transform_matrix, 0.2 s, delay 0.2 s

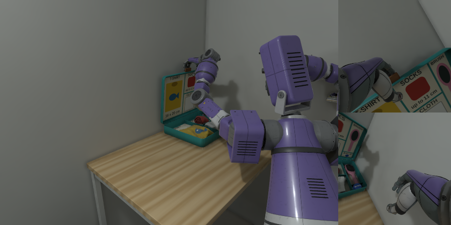R 524 -33 292, 25 -2 -97, 96 -10 25, 41, tips 15 19 124, 21 75 126, 4 75 125, -13 76 122. L 716 408 372, 41 35 -84, -57 -62 -54, 45, tips 15 -17 125, 21 -77 126, 4 -76 126, -13 -77 122. Base. Camera -707 374 581, 94 12 -33, 12 -99 -2
right matrix: 0.105 0.962 0.253 0.524 0.995 -0.102 -0.025 -0.033 0.002 0.254 -0.967 0.292; gripper: 0.041; thumb: 0.015 0.019 0.124; index: 0.021 0.075 0.126; middle: 0.004 0.075 0.125; ring: -0.013 0.076 0.122
left matrix: 0.711 -0.569 0.412 0.716 -0.700 -0.623 0.348 0.408 0.059 -0.536 -0.842 0.372; gripper: 0.045; thumb: 0.015 -0.017 0.125; index: 0.021 -0.077 0.126; middle: 0.004 -0.076 0.126; ring: -0.013 -0.077 0.122
base: 0.000 0.000 0.000

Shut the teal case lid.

right gripper: 0.042; ring: -0.013 0.075 0.121
left matrix: 0.630 -0.625 0.460 0.686 -0.774 -0.549 0.315 0.374 0.056 -0.555 -0.830 0.367; gripper: 0.035; thumb: 0.015 -0.025 0.123; index: 0.021 -0.072 0.125; middle: 0.004 -0.073 0.125; ring: -0.013 -0.072 0.122
